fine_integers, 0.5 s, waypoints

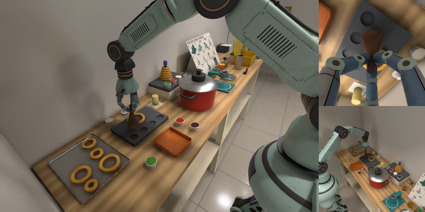R 591 120 146, 0 1 -100, 100 1 0, 7, tips 0 -12 146, 10 5 146, -11 6 146. Base. Camera 114 500 545, 53 -64 -55, -79 -61 -5
59099,12030,14581,-22100,-22226,-115,722,0,-1157,14636,976,512,14586,-1061,611,14591,0,0,0

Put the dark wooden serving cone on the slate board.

63506,6394,13923,-23294,-21014,-126,0,0,-470,14326,194,51,14114,-278,43,14107,-18,0,1
